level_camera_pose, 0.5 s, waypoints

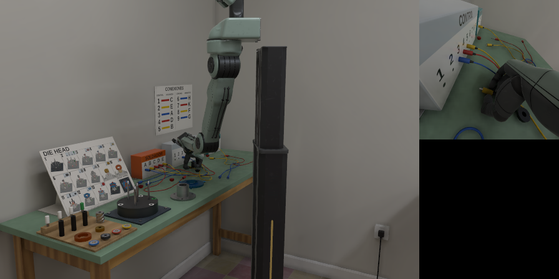R -120 588 2275, -24 94 24, 71 0 70, 10, tips 22 36 129, 24 77 130, 8 52 89, -13 48 80. Base. Camera 586, 0 18 98, 100 0 0
R470647819476594524571500570010t500500500i500500500m500500500r500500500 B500500500

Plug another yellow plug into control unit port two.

R470647819476594524571500570000t500505500i501490500
